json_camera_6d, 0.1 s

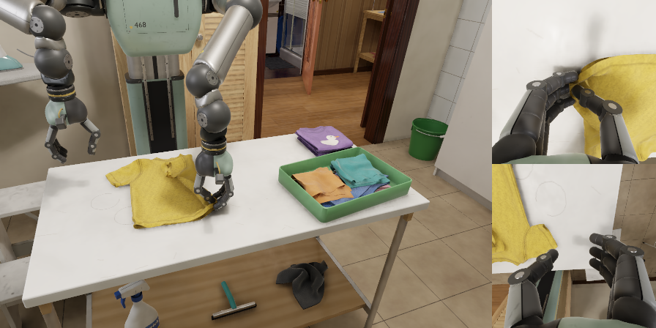R -442 -34 919, -3 85 52, -94 16 -31, 49, tips 0 -35 145, 23 32 147, 0 32 147, -23 32 147. L -82 92 912, -4 86 50, -99 4 -15, 0, tips 0 6 142, 23 -4 144, 0 -12 147, -23 -4 144. Base. Camera 1374, 3 -86 -51
{"right": {"position": [-0.442, -0.034, 0.919], "rotation": [0.350, 0.494, -0.796, -0.936, 0.160, -0.313], "gripper": 0.049, "thumb": [0.000, -0.035, 0.145], "index": [0.023, 0.032, 0.147], "middle": [0.000, 0.032, 0.147], "ring": [-0.023, 0.032, 0.147]}, "left": {"position": [-0.082, 0.092, 0.912], "rotation": [0.147, 0.503, -0.852, -0.988, 0.039, -0.148], "gripper": 0.000, "thumb": [0.000, 0.006, 0.142], "index": [0.023, -0.004, 0.144], "middle": [0.000, -0.012, 0.147], "ring": [-0.023, -0.004, 0.144]}, "base": [0.000, 0.000, 0.000]}

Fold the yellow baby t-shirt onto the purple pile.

{"right": {"position": [-0.442, -0.034, 0.919], "rotation": [0.350, 0.493, -0.796, -0.936, 0.160, -0.313], "gripper": 0.049, "thumb": [0.000, -0.035, 0.145], "index": [0.023, 0.032, 0.147], "middle": [0.000, 0.032, 0.147], "ring": [-0.023, 0.032, 0.147]}, "left": {"position": [-0.084, 0.084, 0.904], "rotation": [0.190, 0.488, -0.852, -0.981, 0.053, -0.189], "gripper": 0.000, "thumb": [0.000, 0.000, 0.140], "index": [0.023, -0.003, 0.144], "middle": [0.000, -0.004, 0.144], "ring": [-0.023, -0.004, 0.144]}, "base": [0.000, 0.000, 0.000]}
